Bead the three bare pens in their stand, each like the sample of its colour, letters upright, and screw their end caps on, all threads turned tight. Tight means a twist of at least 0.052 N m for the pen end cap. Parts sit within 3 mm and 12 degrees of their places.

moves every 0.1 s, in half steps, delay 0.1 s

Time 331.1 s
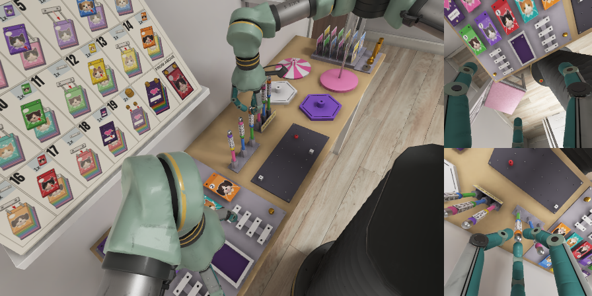C552 R504629385500600500454500411020t500482647i516509646m485509646e574558389 L476611276500600500561500579142t500582647i571459647m429459647e473558206

R504498498500346500500
R503498500500344500500
R501496498500344500500
R503496500500344500500
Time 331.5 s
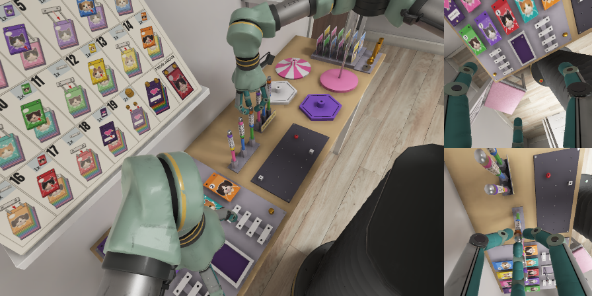C552 R504629385500600500534500406020t500482647i516509646m485509646e574557388 L476611276500600500561500579142t500582647i571459647m429459647e473558206

R503496500500346500500
R503498500499346502500
R504498498499346502500
R504498498500346500500
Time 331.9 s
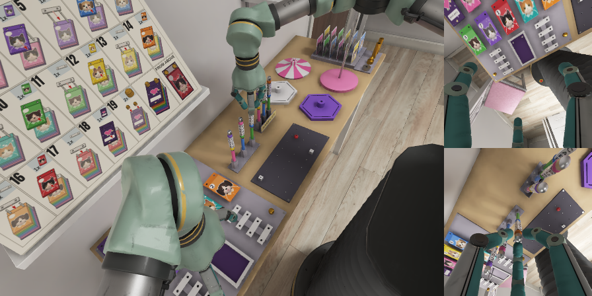C552 R504628385500600500592500461020t500482647i516509646m485509646e574556388 L476611276500600500561500579142t500582647i571459647m429459647e473558206

R504498501500346500500
R503498500500346500500
R503498500500346500500
R503496500500346500500
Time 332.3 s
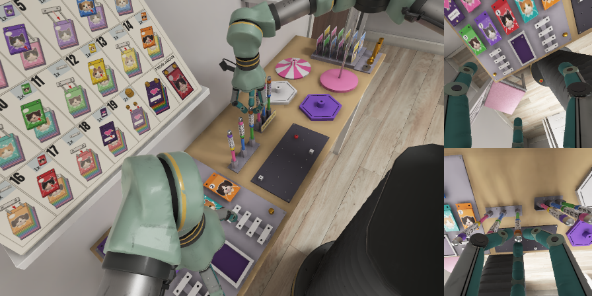C552 R504629385500600500591500541020t500482647i516509646m485509646e574555387 L476611276500600500561500579142t500582647i571459647m429459647e473558206

R503496500500344500500
R503496500500344500500
R503498500500346500500
R503498500500346500500
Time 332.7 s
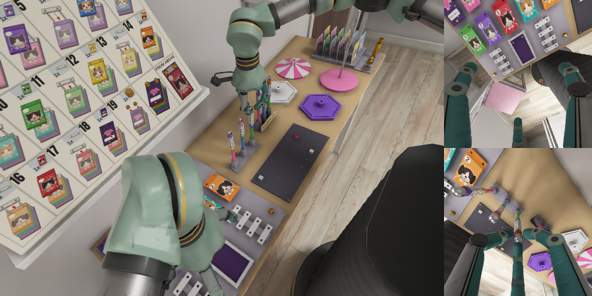C552 R504628385500600500532500595020t500482647i516509646m485509646e574554387 L476611276500600500561500579142t500582647i571459647m429459647e473558206

R504498498500346500500
R504498498500346500500
R504498498500352500500
R504498501500390500500
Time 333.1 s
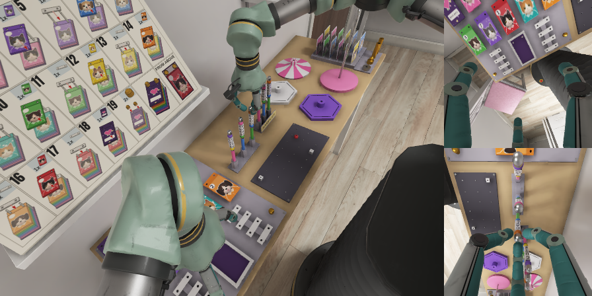C552 R504628385500600500452500588020t500482647i516509646m485509646e574554387 L476611276500600500561500579142t500582647i571459647m429459647e473558206

hold
hold
hold
hold
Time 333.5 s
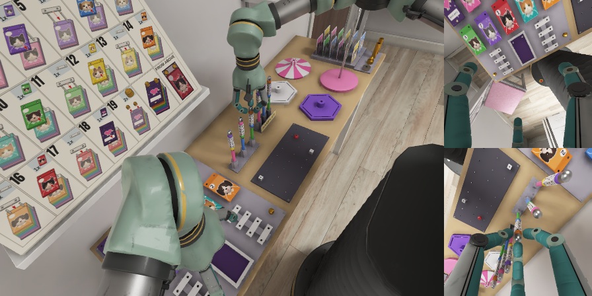C552 R504629385500600500418500557020t500482647i516509646m485509646e574553387 L476611276500600500561500579142t500582647i571459647m429459647e473558206

hold
Rt500505500i497498500m503498500
Ri496498500m504498500
Rt500506500i496498500
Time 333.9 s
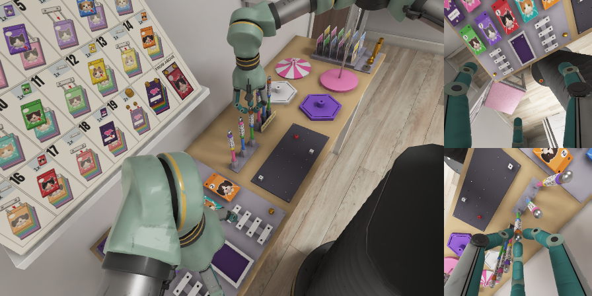C552 R504629385500600500417500556016t500484647i514508646m486508646e574553387 L476611276500600500561500579142t500582647i571459647m429459647e473558206

Rt500506500i496498500m504498500
Rt500506500i496497500m504498500
Rt500502499i498498499m502499499
Rt500504497i494496496m506496496
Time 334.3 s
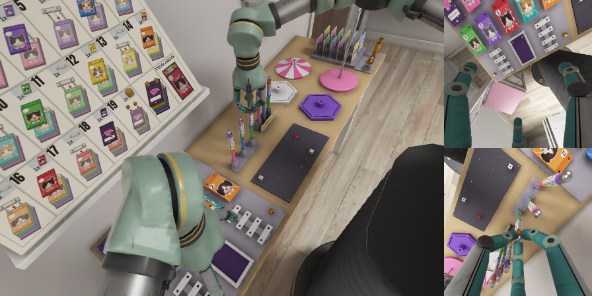C552 R504628385500600500417500556010t500489648i512507648m488507647e574553387 L476611276500600500561500579142t500582647i571459647m429459647e473558206

Rt500505496i492495495m507495495
R503498500500506500500i493496496m506496496
R503498500500544500500m506497497
R503498500500590500500
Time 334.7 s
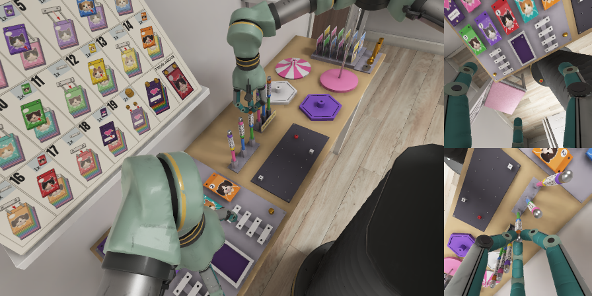C552 R504629385500600500418500557008t500489646i511507646m489506646e574553387 L476612276500600500561500579142t500582647i571459647m429459647e473558206

R503496500500626500500
R503496500500644500500
R504498498499652502500
R504498498499654502500
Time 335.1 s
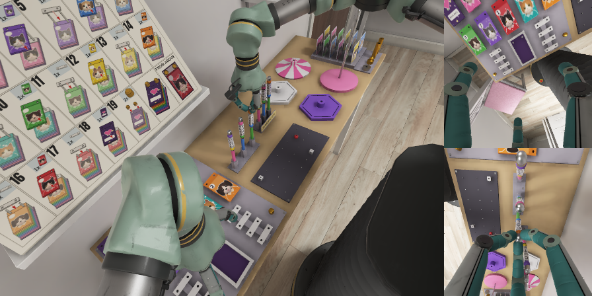C552 R504629385500600500458500591009t500489646i512506646m489507646e573554387 L476611276500600500561500579142t500582647i571459647m429459647e473558206

R504498498500654500500
R503496500500654500500
R503496500500654500500
R503496500502654501500
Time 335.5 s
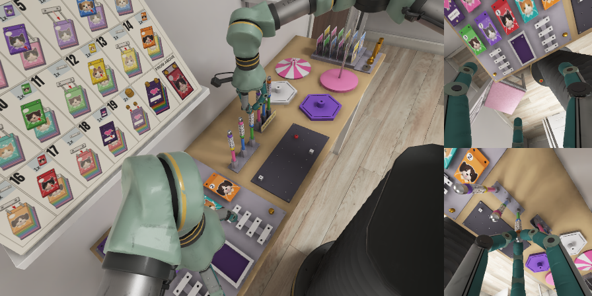C552 R504629385500600500538500593008t500489646i512506646m489507646e574555387 L476611276500600500561500579142t500582647i571459647m429459647e473558206

R504498501500654500500
R504496501500656500500
R503496500500656500500
R503496500500656500500
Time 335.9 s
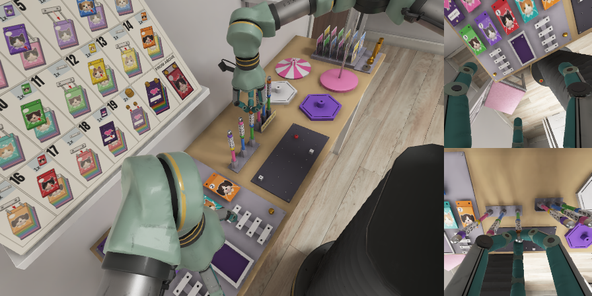C552 R504629385500600500597500525009t500489646i512506646m489507646e574556388 L476611276500600500561500579142t500582647i571459647m429459647e473558206

R504498498500654500500
R504498498500654500500
R504498498500654500500i492498496m505496497
R503496500500654500500
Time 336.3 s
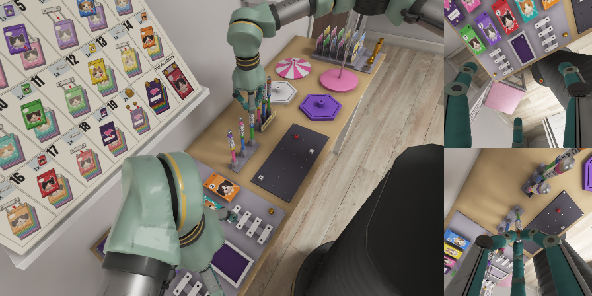C552 R504629385500600500584500446008t500489646i512506646m489507646e574557388 L476611276500600500561500579142t500582647i571459647m429459647e473558206

R503496500500654500500e493504496
R503496500500654500500
R503496500500654500500
R504498498500654500500
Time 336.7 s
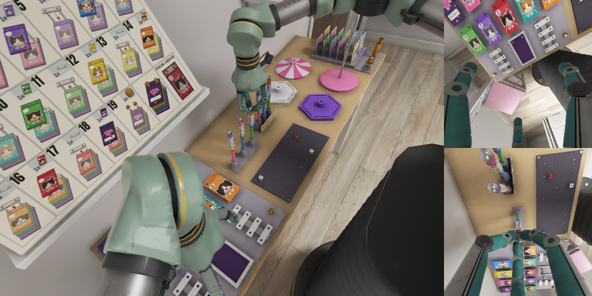C552 R504629385500600500528500404009t500489646i511507646m489506646e574557388 L476611276500600500561500579142t500582647i571459647m429459647e473558206

R504498498500654500500
R504498498500654500500
R503496500500656500500t500504498i493496496m506497497
R503498500500656500500
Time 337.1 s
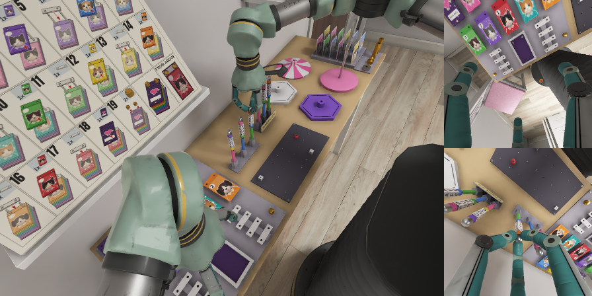C552 R504629385500600500441500419008t500489646i511507646m489506646e575558389 L476611276500600500561500579142t500582647i571459647m429459647e473558206

R503496500500656500500
R503498500500646500500
R503496500500608500500
R503496500500564500500
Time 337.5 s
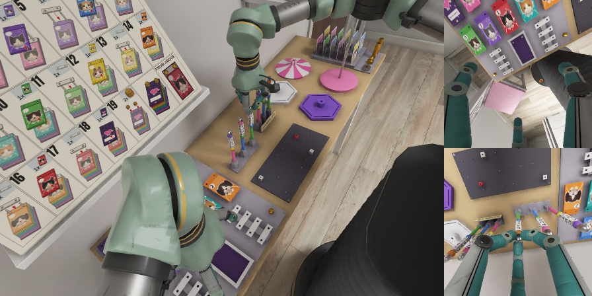C552 R504629385500600500401500487009t500489646i511507646m489507646e575560389 L476611276500600500561500579142t500582647i571459647m429459647e473558206

hold
hold
hold
hold
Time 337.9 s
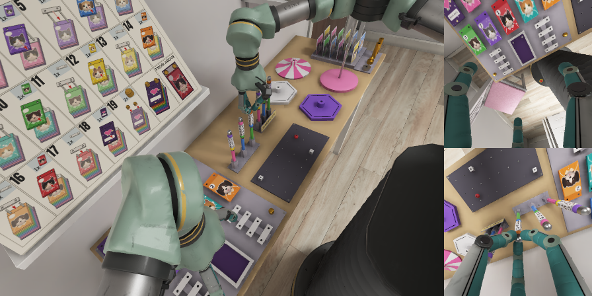C552 R504629385500600500400500506009t500489646i511507646m489507646e575561389 L476612276500600500561500579142t500582647i571459647m429459647e473558206

Rt500504499i495498498m505497498
Rt500501499i498499499m502499499
Rt500499500i501500500m499500500
Rt500498500i502501500m498501500
Rt500497500i503502500m497502500
Rt500497500m497502500
Rt500496500i501501500m498501500
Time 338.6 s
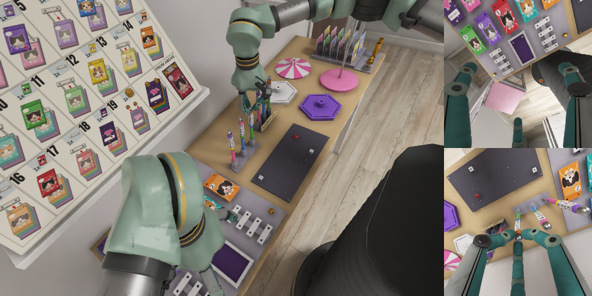C552 R504628385500600500400500506014t500486647i514508646m486508646e575561389 L476611276500600500561500579142t500582647i571459647m429459647e473558206

hold
hold
Ri501500500
R503500500500492500500
R503500500500454500500
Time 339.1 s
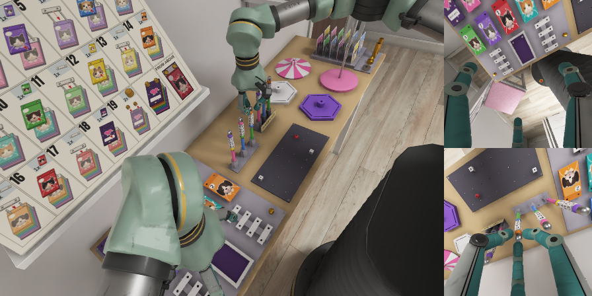C552 R504628385500600500400500506018t500483647i515509646m485509646e575561389 L476611276500600500561500579142t500582647i571459647m429459647e473558206

R504500498500410500500
R504498498500374500500
R504496498500356500500
R503496500499350502500
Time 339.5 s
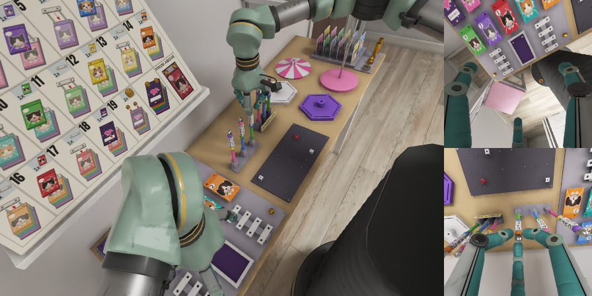C552 R504629385500600500404500471019t500483647i515509647m485509646e574560389 L476611276500600500561500579142t500582647i571459647m429459647e473558206

R503496500500346500500
R503498500500346500500
R503498500500346500500
R503498500500346500500
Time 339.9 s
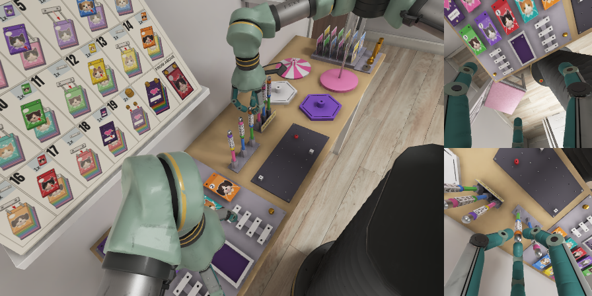C552 R504629385500600500464500407019t500483647i515509647m485509646e574558389 L476611276500600500561500579142t500582647i571459647m429459647e473558206

R503498500500346500500
R503496500500346500500
R503496500500346500500
R503498500500346500500
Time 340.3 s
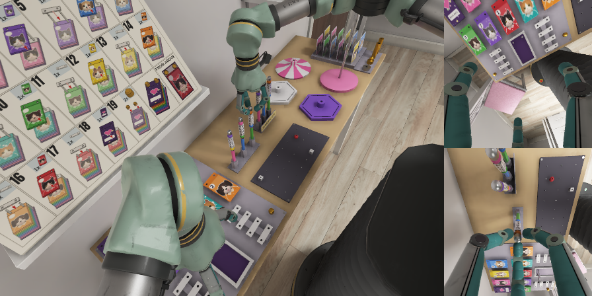C552 R504629385500600500534500406019t500483647i515509647m485509646e574557388 L476611276500600500561500579142t500582647i571459647m429459647e473558206

R503498500500346500500
R503498500500346500500
R504498498500346500500
R504498498500344500500
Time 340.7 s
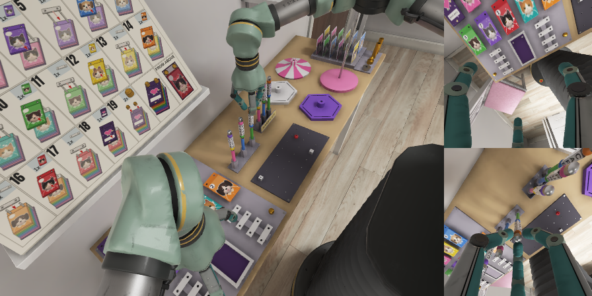C552 R504629385500600500596500471019t500483647i515509647m485509646e574556388 L476611276500600500561500579142t500582647i571459647m429459647e473558206

R504498498500344500500
R503496500500346500500
R503496500500346500500
R503496500500346500500
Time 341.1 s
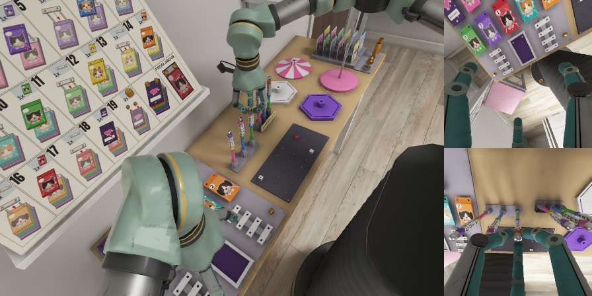C552 R504629385500600501586500550019t500483647i515509647m485509646e574555387 L476611276500600500561500579142t500582647i571459647m429459647e473558206

R504498501500346500500
R504498501498346499500
R504498501498346499500
R503498500500346500500
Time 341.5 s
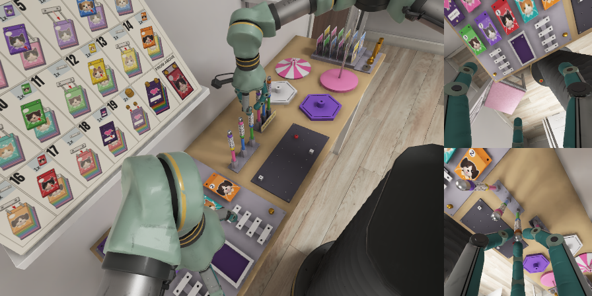C552 R504629385500600500522500598019t500483647i515509647m485509646e574554387 L476611276500600500561500579142t500582647i571459647m429459647e473558206

R503498500500346500500
R504498498500346500500
R503498500500352500500
R503498500500390500500
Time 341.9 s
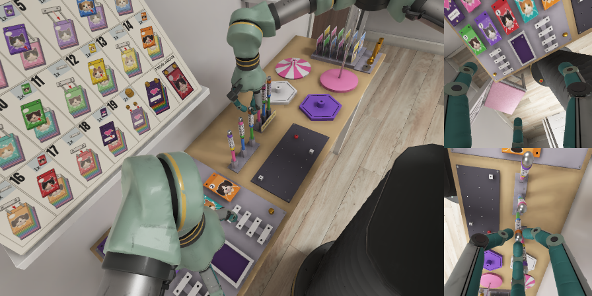C552 R504629385500600500444500583019t500483647i515509647m485509646e574554387 L476611276500600500561500579142t500582647i571459647m429459647e473558206

hold
R503498500500472500500
hold
hold
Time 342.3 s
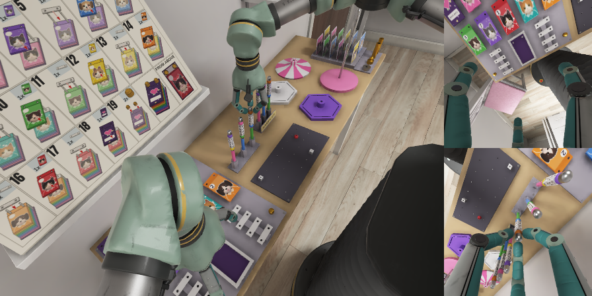C552 R504629385500600500417500556019t500483647i515509647m485509646e574553387 L476611276500600500561500579142t500582647i571459647m429459647e473558206

hold
Rt500505500i496498500m503498500
Rm504498500
Rt500505500i496498500m504498500
Rt500505500i495498500m504498500
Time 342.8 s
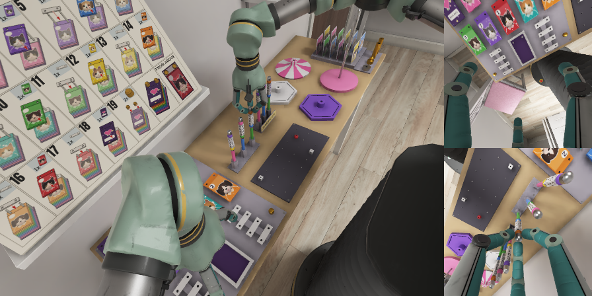C552 R504629385500600500417500555015t500485647i514508647m486508646e573553387 L476611276500600500561500579142t500582647i571459647m429459647e473558206

Rt500501499i499499499m501499499
Rt500504498i495497497m505497497
Rt500507496i491494494m509495494
Rt500508496i489494494m510494494
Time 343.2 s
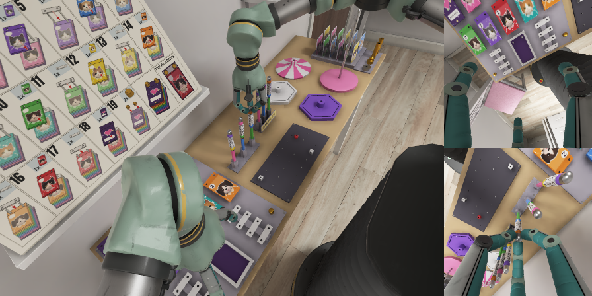C552 R504629385500600500417500555010t500488647i512507647m488507646e573553387 L476611276500600500561500579142t500582647i571459647m429459647e473558206

R503496500500508500500
R503496500500544500500
R503496500500588500500m509496496
R503496500500622500500
